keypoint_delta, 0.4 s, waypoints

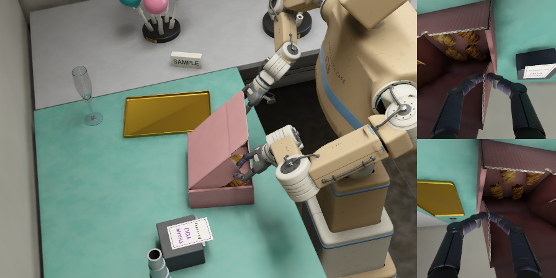R -25 1467 1444, -65 74 -19, 17 -11 -98, 0, tips 0 -6 145, 0 9 146. L -16 1467 1200, -66 74 16, -12 11 -99, 1, tips 0 8 146, 0 -10 147. Base. Camera 1628, -5 73 68, 100 7 0

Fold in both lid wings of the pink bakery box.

R500500500500501499500500499t500508497i500487494 L500501500500500492502499509t500506500i500497500 B500500500
